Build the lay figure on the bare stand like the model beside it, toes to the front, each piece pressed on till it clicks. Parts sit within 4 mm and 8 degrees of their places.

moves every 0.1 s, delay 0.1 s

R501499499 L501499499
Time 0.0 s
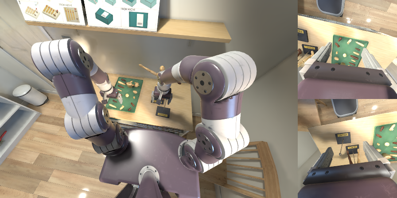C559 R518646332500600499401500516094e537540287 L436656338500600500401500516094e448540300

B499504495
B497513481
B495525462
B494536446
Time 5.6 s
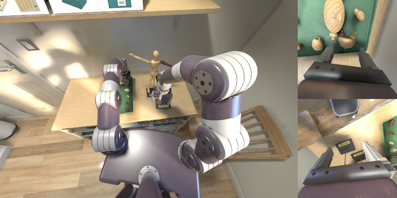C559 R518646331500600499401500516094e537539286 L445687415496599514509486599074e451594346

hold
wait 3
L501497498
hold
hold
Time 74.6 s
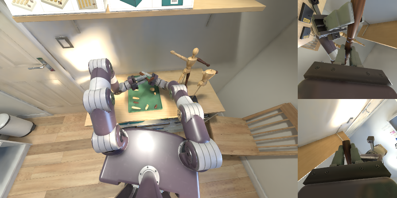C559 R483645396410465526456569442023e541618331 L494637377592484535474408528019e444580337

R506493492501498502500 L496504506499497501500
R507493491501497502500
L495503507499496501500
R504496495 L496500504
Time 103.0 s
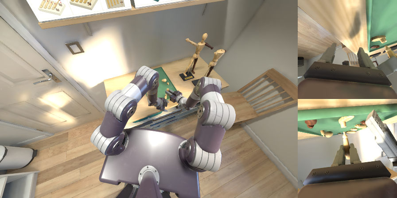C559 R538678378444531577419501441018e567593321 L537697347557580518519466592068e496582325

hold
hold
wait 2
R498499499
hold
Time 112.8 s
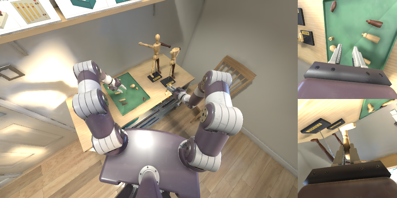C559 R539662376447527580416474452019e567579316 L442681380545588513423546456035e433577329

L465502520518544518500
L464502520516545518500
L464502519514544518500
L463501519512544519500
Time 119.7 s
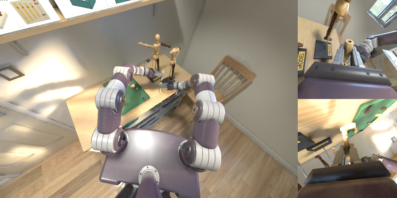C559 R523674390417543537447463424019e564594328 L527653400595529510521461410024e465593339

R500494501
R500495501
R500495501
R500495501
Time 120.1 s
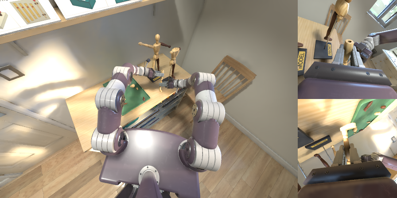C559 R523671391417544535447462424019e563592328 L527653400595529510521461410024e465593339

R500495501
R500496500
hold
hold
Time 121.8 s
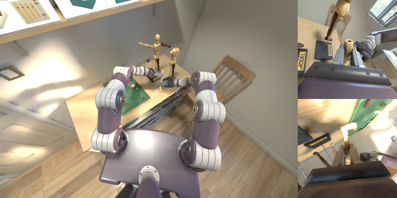C559 R523669392417543536447463424019e563591327 L527653400595529510521462410024e465593339

R501497501
R500499500500500500500 L500500498
R500500498 L500497499499501500500
R500501498
R500501498
hold
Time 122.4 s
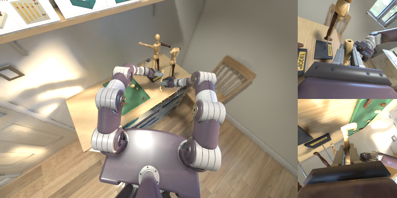C559 R523669392417543536447462424019e563591327 L527653400595529510521461410024e465593339

hold
R500501498500500500512
hold
hold
hold
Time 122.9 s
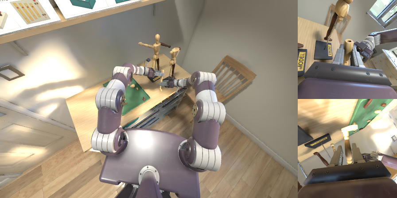C559 R523669392417543536447462424031e563591327 L527652400595529510521461410024e465593339

R505496496
R515491492
R520488491504499498500
R519487494511496496500
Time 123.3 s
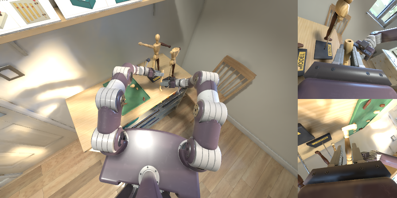C559 R527667390418543536447463424031e565589326 L527652400595529509521461410024e465593339

R514488500520494493500
R511487507530491490500
R509486510537490487500
R509485511542489484500
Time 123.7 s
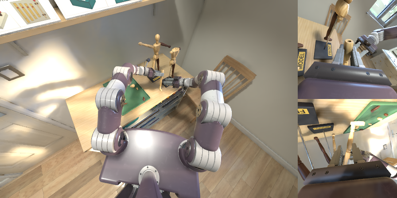C559 R533663392418540542453497412031e569586324 L527652400595529509521461410024e465593339

R510484511543490481500
R510485511543491480500
R510485511542492479500
R511485511542493478500
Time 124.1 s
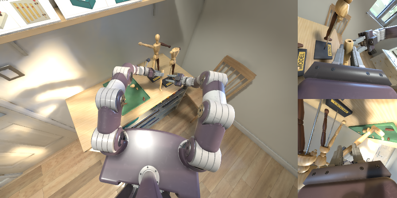C559 R537657396421533552470552420031e570586322 L527652400595529509521461410024e465593339

R512485510542494476500
R513484510543495474500
R513483510543496472500
R514482510544497470500
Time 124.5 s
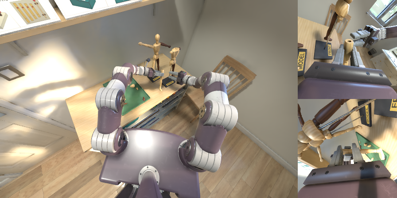C559 R542651401427524563507596472031e571586320 L527652400595529509521461410024e465593339

R514483509543498469500
R514483509542499468500
R515482509541501466500 L504502504504497501500
R515482508540502465500 L511507513510492502500
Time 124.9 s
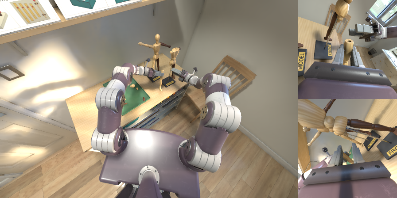C559 R548644406433514573550581530031e572586318 L527652400595529510521461410024e465593339

R514483507536503466500 L518512522516487504500
R513484506533504468500 L524514529521483507500
R511485506529504472500 L524514529521481509500
R508488505522503477500 L520510524518483510500
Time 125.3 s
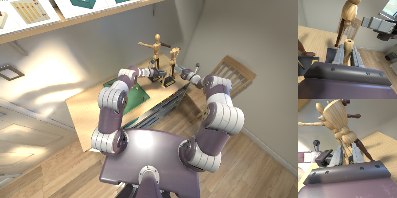C559 R555637409442505581579527555031e572586315 L536658411589530534540486409024e470596338

R501491507515503484500 L516504517512487509500
R494495512508502492500 L515497513506492506500
R491498511 L511494508
R495499506
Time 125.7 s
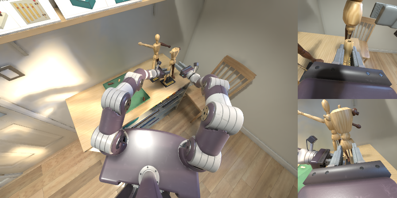C559 R554634414445500583583501555031e570588315 L543659418579532552554504416024e478599335

L500498499501500500500
R499499498 L499497498
hold
hold
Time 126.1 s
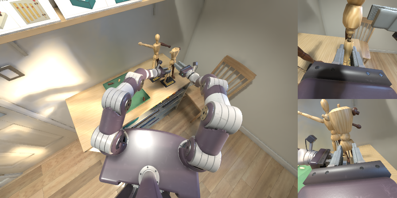C559 R554635414445500583583501555031e570589316 L544658419579532552554505416024e479599334

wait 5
R499498499
L499499499
hold
hold
R499499499500500499540
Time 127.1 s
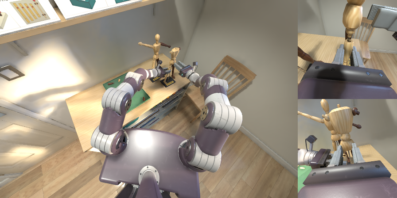C559 R554634414445500583583501555031e570589316 L543659419579532552554505416024e479599335

R499499499500500499540
R499499499500500500540
R499499498500500500512
hold
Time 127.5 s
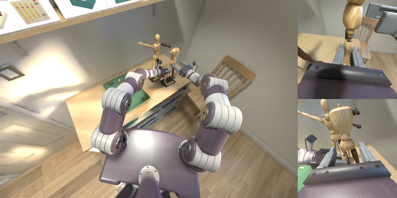C559 R554634414445501583583501555072e570589316 L543658419579532552554505416024e479599335

hold
R499498500
R495498504 L498497499500501499500
R491499508500501500500 L497496499500503499500
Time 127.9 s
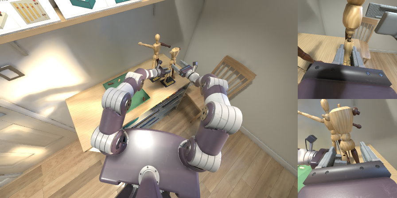C559 R554634415445501583583500555076e570589316 L543658419579532552554505416024e479599335

R489499511
R489498512501501500500
R489498513 L499499499
R489499514500501500500
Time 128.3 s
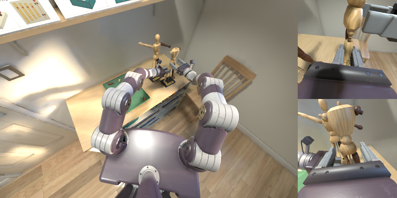C559 R549634420446501584584500554076e567590318 L543658419580532550552504415024e478599335

R491498512
R493499508
R496499503
hold
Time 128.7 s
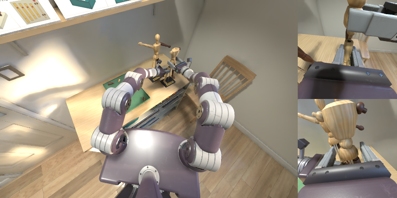C559 R546634425446501584584501554076e565593321 L543658419580532550552504415024e478599335

hold
hold
hold
R500499499500500500460
R500499499500500500460
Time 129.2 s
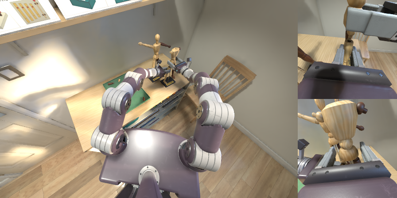C559 R546634425446501584584500554076e565593321 L543658419580532550552504415024e478599335

R499499498500500500460
R499499498500500499490
R499499498500500499490 L500497498
R499499498500500500490 L501495499501500500500
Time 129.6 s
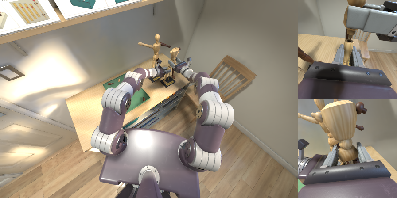C559 R546634425446501584584501554057e565593321 L543658419580532550552504415024e478599335

L502494499
L501494499
L500494499
L500494499
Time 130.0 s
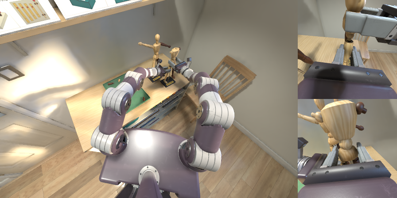C559 R546634425446501584584501554057e565593321 L544656419580532550552505415024e478598335

L500494499
L500494499
L500493499
hold
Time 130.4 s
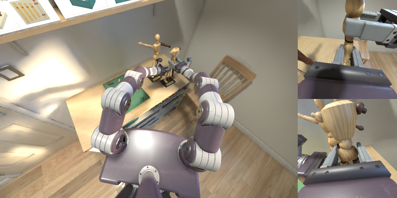C559 R546634425446501584584501554057e565593321 L544654419580531551552505415024e479596335

hold
hold
R499503498500500499500 L500494499
R499508498 L501489499501500499500
R499511498499500499500 L502487500502500498500
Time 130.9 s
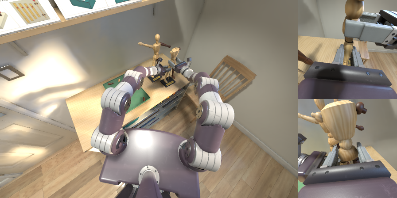C559 R546634425446501584584501554057e565593321 L544654419580532550552505415024e478596335

R499514498 L502484501502501497500
hold
L502485500
R499509499 L501489500
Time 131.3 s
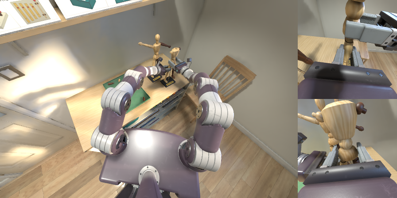C559 R546634425446499584584500554057e565594321 L544653420580533550552504415024e479595335

R499505499498500498500 L501494499502501498500
R499504499 L500495499502501499500
hold
hold
R500502499 L500498499
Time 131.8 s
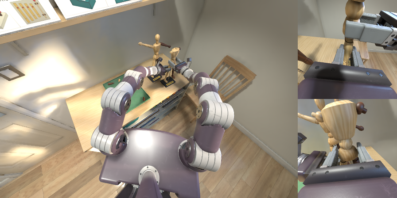C559 R546634425446500584584500554057e565594321 L544653420580532550552504415024e479596335

R500501499 L499501499501501500500
R500500499
hold
hold
R500500499500500500510 L499502499501500500510
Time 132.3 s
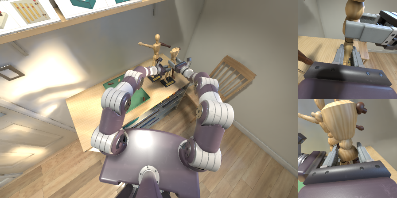C559 R546634425446501584584500554057e565594321 L544653420580531551552504415024e479596335

R500500499500500500509 L499502499501500500509
hold
L500499498500501500500
R501498495 L495497495
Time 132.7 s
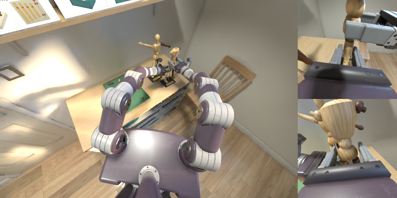C559 R546635425446501584584500554066e565594321 L544654420580531551552505415033e478597335

R505498490 L487494490
R508498485 L479493488500499501500
R510499481 L473494490499497501500
R511498478499499501500 L465498496497493502500
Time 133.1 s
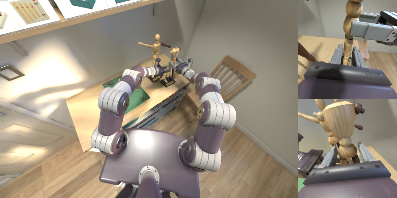C559 R548635422447501584584500553066e566592319 L539653417580532551552505415033e476593333

R510499477497498503500 L456506506494488504500
R506500477495497506500 L448512512491482506500
R502501478492495509500 L439516515488477507500
R499500480491494510500 L435516512487475507500
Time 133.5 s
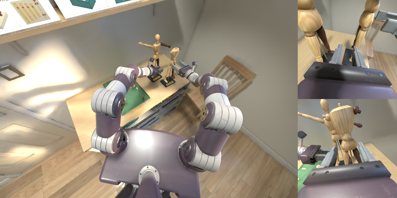C559 R552635413445502583583506555066e569587315 L522655419569540560565502424033e470587331

R498500482491495509500 L432517507487474507500
R497499485492496508500 L430517501486473507500
R497499488494496507500 L430516495486473507500
R498500492496497504500 L431515490485473506500
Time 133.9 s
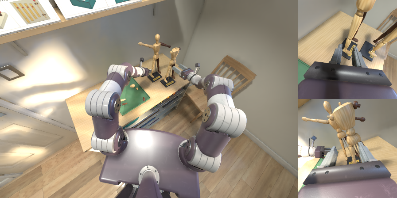C559 R552635406439504579578524559066e571584313 L495662423541557571588497452033e464582329

R499500496498499502500 L432515485485474506500
L432513480485473505500
L434511475486473505500
L435509471486473504500
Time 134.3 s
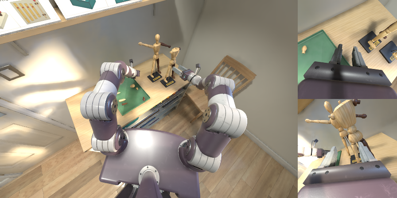C559 R552635404437505577575529559066e572584313 L467668417510574567599498487033e459577327

L438508468486472503500
L441507465486472503500
L444505464486474503500
L450503465487476503500
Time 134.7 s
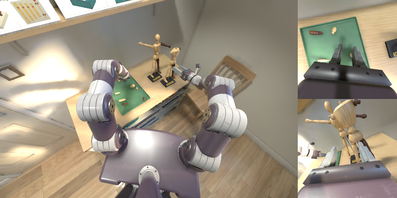C559 R552635404437505577575529559066e572584313 L442671405484585550597504525033e454573326

L458502468489480502500
L468501473492484501500
L477500479494488501500
L486500486495492501500
